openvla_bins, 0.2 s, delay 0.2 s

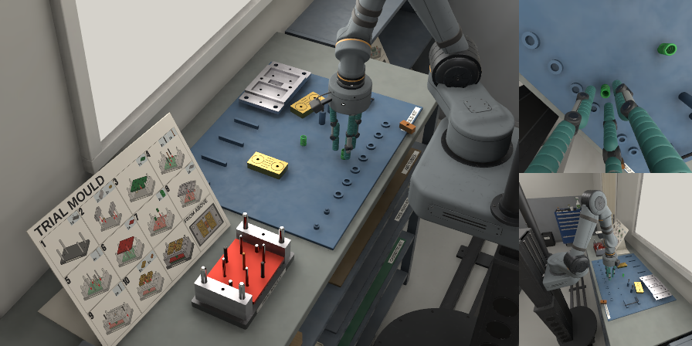R 211 -63 1988, 1 74 67, -93 -25 29, 33. Base. Camera 1331, -1 -74 -67

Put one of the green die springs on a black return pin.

128 128 128 128 128 128 66 128 128 128
